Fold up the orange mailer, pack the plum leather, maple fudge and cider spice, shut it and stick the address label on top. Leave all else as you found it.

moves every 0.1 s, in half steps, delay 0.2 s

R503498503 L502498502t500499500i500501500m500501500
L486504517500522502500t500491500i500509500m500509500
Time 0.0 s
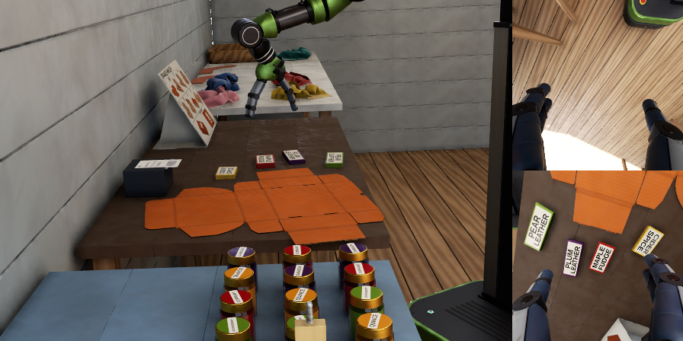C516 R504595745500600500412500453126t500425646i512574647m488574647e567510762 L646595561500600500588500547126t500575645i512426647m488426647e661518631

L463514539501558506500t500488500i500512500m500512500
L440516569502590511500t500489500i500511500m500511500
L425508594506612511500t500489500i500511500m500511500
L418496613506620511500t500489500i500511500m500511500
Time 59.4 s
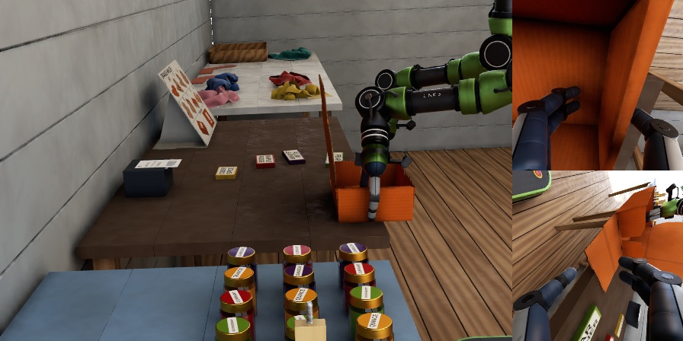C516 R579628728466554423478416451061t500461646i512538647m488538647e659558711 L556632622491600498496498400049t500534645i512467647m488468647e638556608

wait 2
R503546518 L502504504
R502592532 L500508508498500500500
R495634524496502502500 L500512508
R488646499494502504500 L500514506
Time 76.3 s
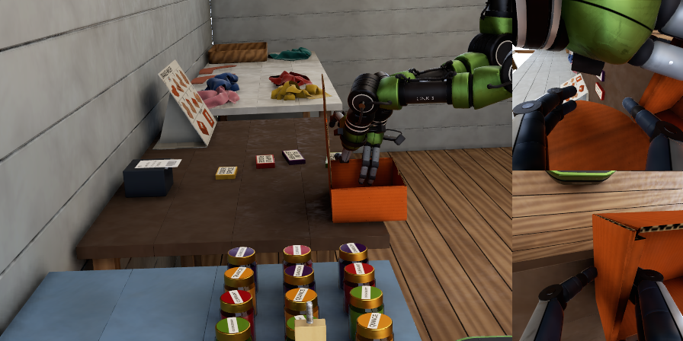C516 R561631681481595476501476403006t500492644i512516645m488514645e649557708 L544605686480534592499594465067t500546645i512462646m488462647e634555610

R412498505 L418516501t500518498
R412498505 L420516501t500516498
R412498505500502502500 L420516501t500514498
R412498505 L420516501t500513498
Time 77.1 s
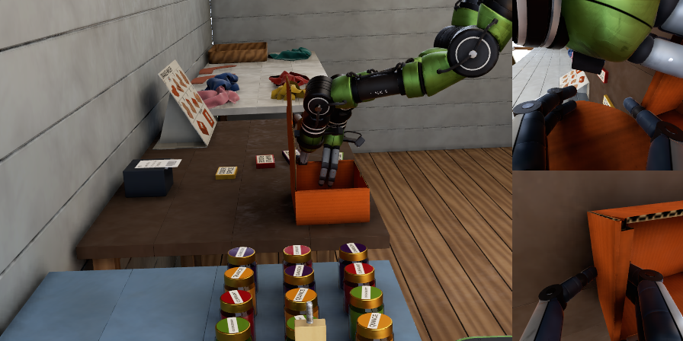C516 R534632681481595476501476403006t500492644i512515645m488515645e625551701 L517605686480534592498594465066t500546645i512462646m488462647e607544616

Lt500509500
R492498500t500506498i500499501 Lt500501500i500502500m500502500
Lt500494499i500506499m500506499
Lt500489498i500509499m500509499
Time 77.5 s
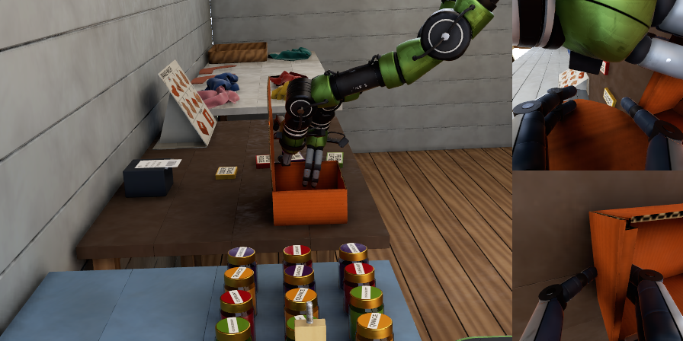C516 R525632681481595477500476403006t500492644i512515645m488515645e615546699 L508606687480534592498594465063t500542646i512462646m488462647e596535619

Rt500507497i500497499 Li500506499m500506499
Rt500503499i500499500m500495499 L506486500506502502500t500497499i500501500m500501500
R504498500t500499500i500500499m500499500 L506458496516502503500t500508501i500491501m500491501
Rt500498500i500502500m500501500 L505440490520502503500t500517501i500482501m500483501
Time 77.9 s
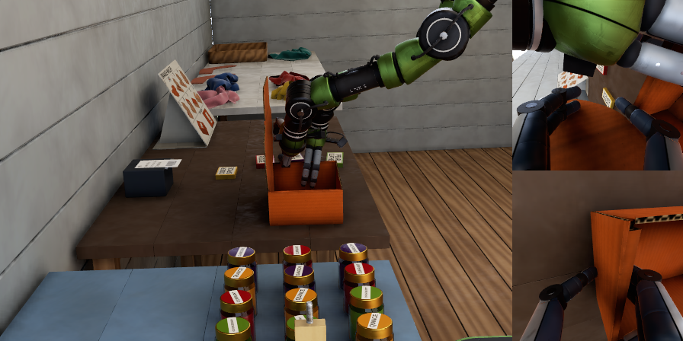C516 R525632681480595477500476403006t500492644i512516646m488515645e615546699 L508607686480534592499594465047t500533644i512469646m488469646e596535619

R504498500t500497500i500503500m500503500 L505438484520502503500t500518501i500481501m500482501
Rt500496500i500504500m500504500 L506446464510502501500i500487500m500487500
Rt500487500i500508500m500509500 L508458431496504500500
R506478500t500482501i500513501m500514501 L512468399484504499500
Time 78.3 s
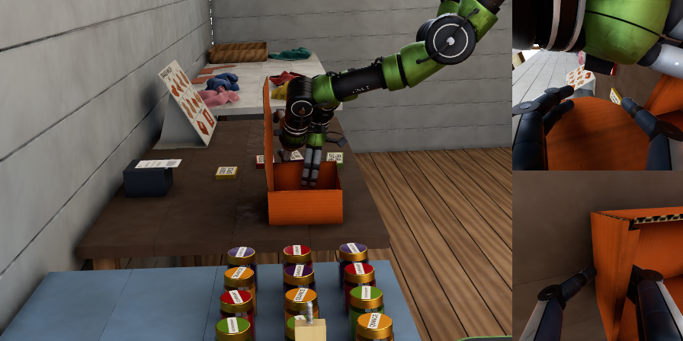C516 R525631681480595477500476403009t500490645i512517646m488516646e615546699 L509602686480528594497596471067t500543645i512458647m488459647e599538616

R512438499i500510501m500510501 L519478379476504497500t500501500
R520398499i500505500m500505500 L526484370472504496500
R524372499t500496500i500501500m500501500 L534490368470504496500
R532382526488510501500 L546494403464512502500
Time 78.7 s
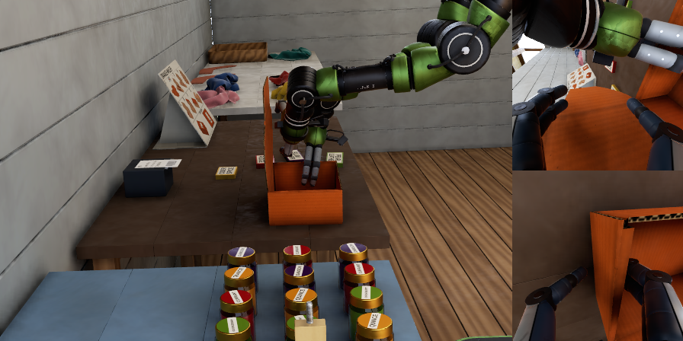C516 R525629681481595477500476403037t500474645i512528647m488528647e616547700 L510595673482531593497595468085t500551645i512449647m488449647e604543611

R540414576464530502500 L566502468457526513500
R551446623444548503500 L582506531449542521500
R561466655430558506500 L594508573444552527500
R572470662428562510500 L599506590440556532500
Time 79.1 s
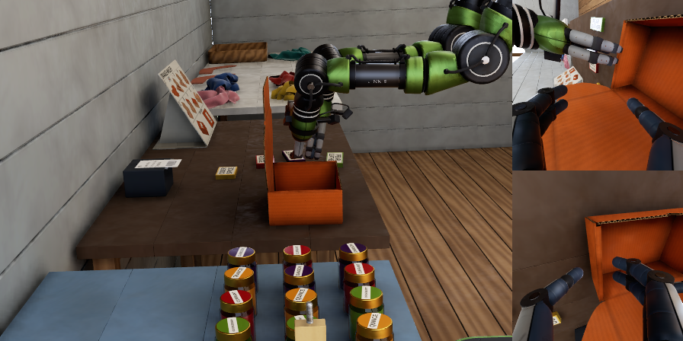C516 R529611684479594473496471404042t500470645i512529647m488529647e624551703 L517594657486547587495588452085t500552645i512449647m488449647e611547607

R579468660433562512500 L602504594440558534500
R585462653437564516500 L604502592440558534500
R589458647443564517500 L603502590442558533500
R577462620455554515500 L587500575452548529500
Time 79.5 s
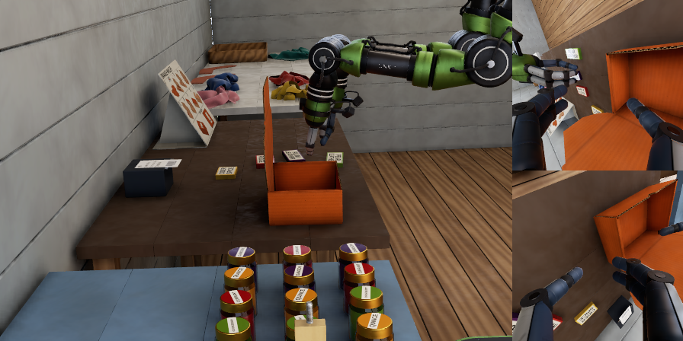C516 R538606707464579450470439426042t500470645i512529647m488529647e639556714 L531596669500571571467567433085t500552645i512449647m488449647e619550613

R553472577471536510500 L559500551469532520500
hold
R509494512
hold
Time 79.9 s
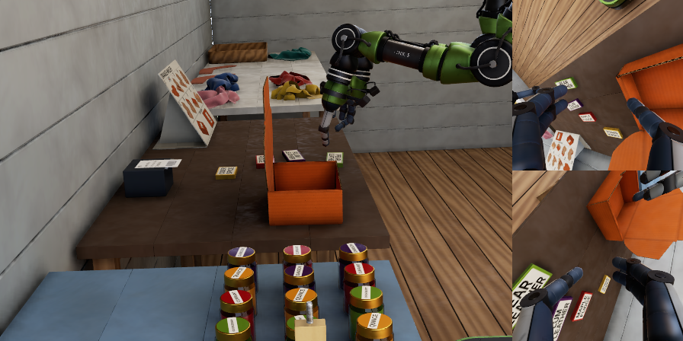C516 R549600727443561445458421456042t500470645i512529647m488529647e652557715 L545597681504588548440540431085t500552645i512449647m488449647e625551620

L502498498
hold
hold
hold
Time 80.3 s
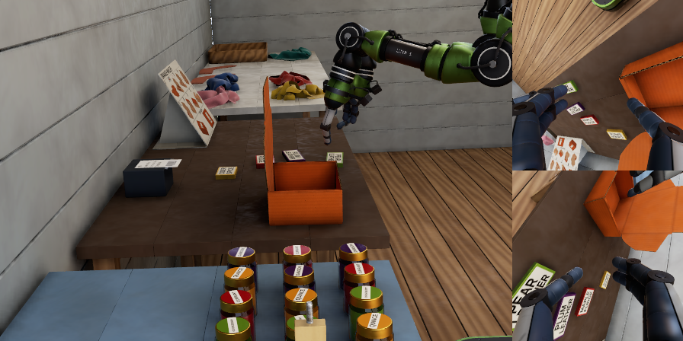C516 R549600729441559445457419459042t500470645i512529647m488529647e653557714 L545597682504589546438538431085t500552645i512449647m488449647e626551620

R504498498 L504498498
R504498498
hold
hold
hold
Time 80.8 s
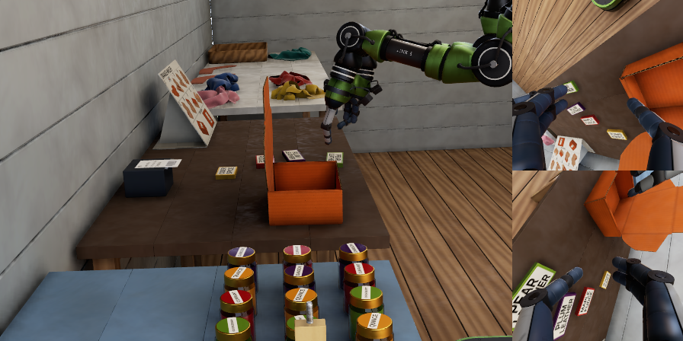C516 R550600729441559445457419459042t500470645i512529647m488529647e653557714 L546597682504589546438538431085t500552645i512449647m488449647e626551620

B505495498
B513487493
L500500502 B523477488
B531469483
B538461479
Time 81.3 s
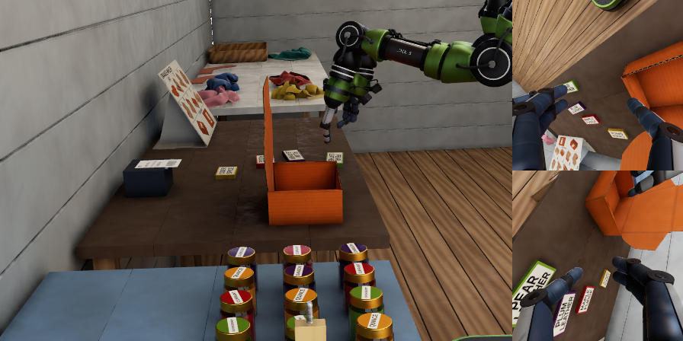C516 R549599731440559446457419459042t500470645i512529647m488529647e651557717 L545596684504589546437538432085t500552645i512449647m488449647e624551623

B543456477
B546452475
B546452475
R506496497 B545453475
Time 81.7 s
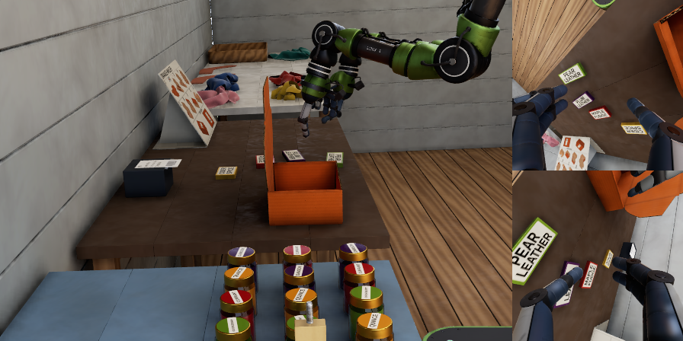C516 R539600755437559449454420462042t500470645i512529647m488529647e641557734 L532597708507589546434538436085t500552645i512449647m488449647e608551642

B542457477
B537462479
B530469483
B522477488
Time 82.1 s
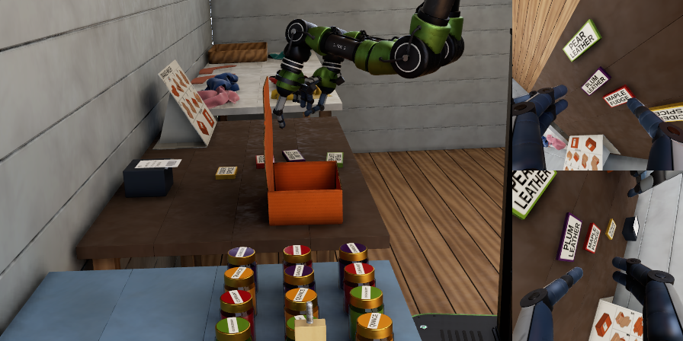C516 R528600785434559454452419466042t500470645i512529647m488529647e629557756 L518597739510589545429538440085t500552645i512449647m488449647e590551666

B513487493
hold
hold
hold
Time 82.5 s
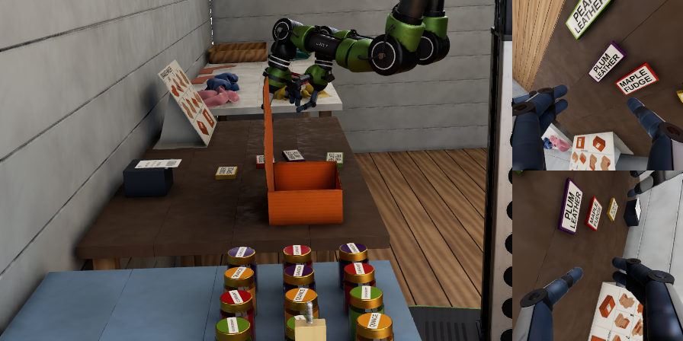C516 R524600801433559456450419468042t500470645i512529647m488529647e624557768 L512597755512589544427538443085t500552645i512449647m488449647e581551680

hold
hold
hold
hold
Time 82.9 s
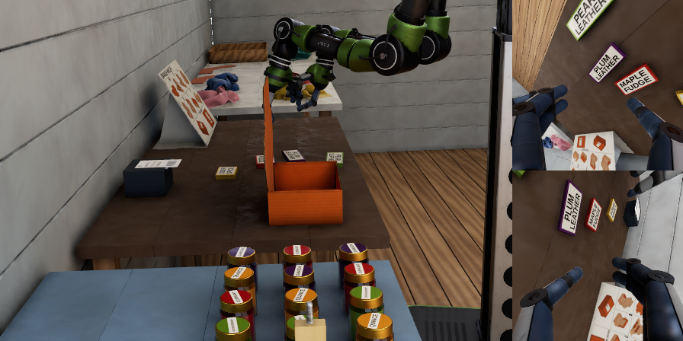C516 R525599799432559456451419467042t500470645i512529647m488529647e624557768 L513597754511589545427538443085t500552645i512449647m488449647e581551680

hold
hold
hold
hold
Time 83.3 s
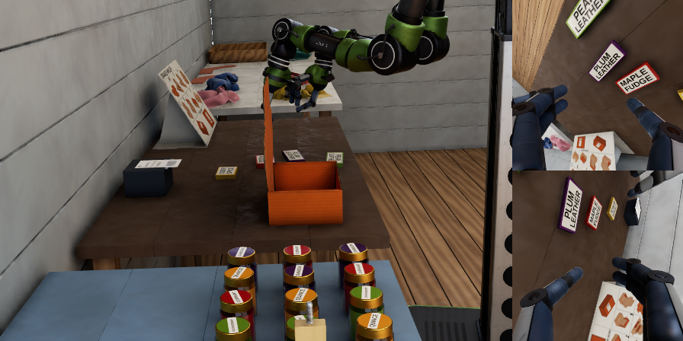C516 R524600801432559456450419467042t500470645i512529647m488529647e623557768 L512597755511589545427538443085t500552645i512449647m488449647e581551680

hold
L511526512484520510500
L522552526468542522500
L533572537455560529500
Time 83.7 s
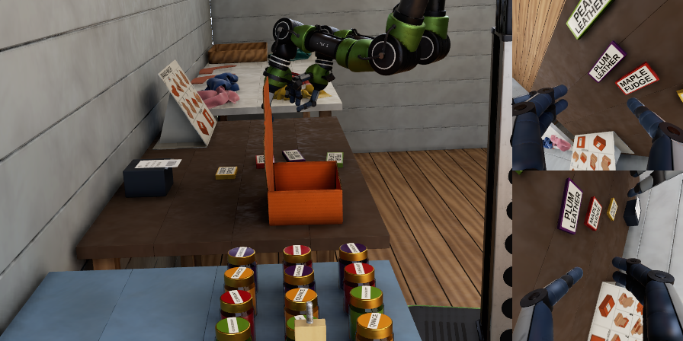C516 R524600800432559456451419467042t500470645i512529647m488529647e623557768 L512597755511589545427538443085t500552645i512449647m488449647e581551680

L537580543450570532500
L537580545450574532500
L537576543452572530500
L528556530464554523500
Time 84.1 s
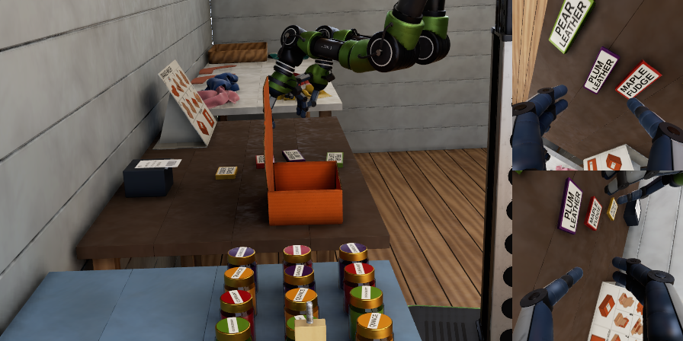C516 R524600800432559456451419467042t500470645i512529647m488529647e623557768 L516606759510597524411519458085t500552645i512449647m488449647e581550686

hold
hold
hold
hold
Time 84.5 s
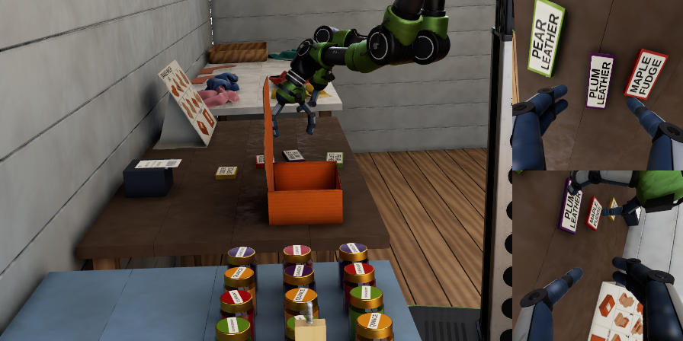C516 R524600800432559456451419467042t500470645i512529647m488529647e623557768 L520616764501600501401501486085t500552645i512449647m488449647e582547694

hold
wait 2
L500500500
L500500498
hold
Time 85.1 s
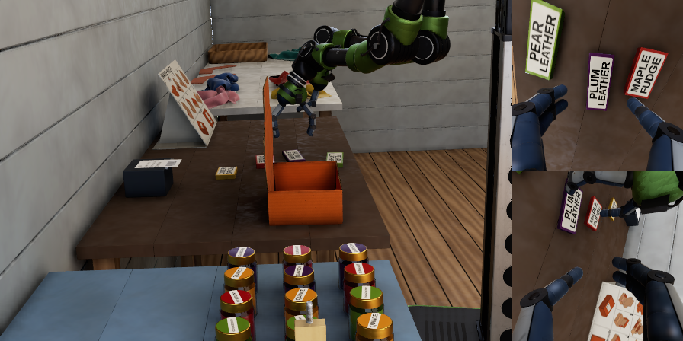C516 R524600800432559456451419467042t500470645i512529647m488529647e623557768 L520617764500600500401500488085t500552645i512449647m488449647e583547694

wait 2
L500520498t500495500i500504500m500504500
L500544498i500505500m500505500
L498564499t500495500i500505500m500505500
L500572498t500495500i500505500m500505500
